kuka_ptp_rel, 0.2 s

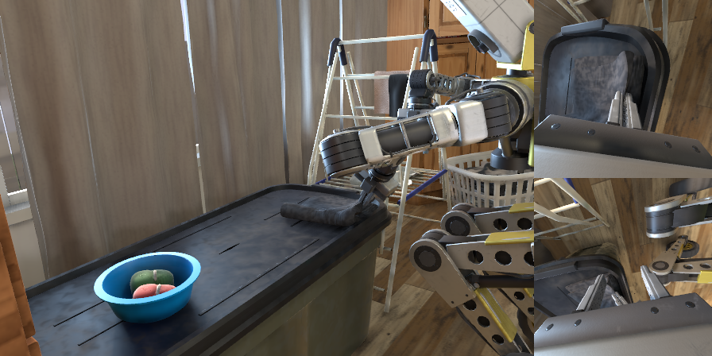R joints 86 45 -75 130 -84 89 -5, 319 -96 606, 0 21 -98, -100 0 0, 61. L joints 78 50 -104 135 32 -64 3, 387 98 486, 53 -28 -80, -83 3 -55, 4. Torso joints 9. Camera -188 1173 917, 64 -72 -28, -76 -64 -7

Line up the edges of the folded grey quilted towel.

L: PTP_REL {A1 -1.33, A2 -0.63, A3 -0.43, A4 0.48, A5 -3.91, A6 -1.61, A7 1.75}
L: GRIP(0.0)
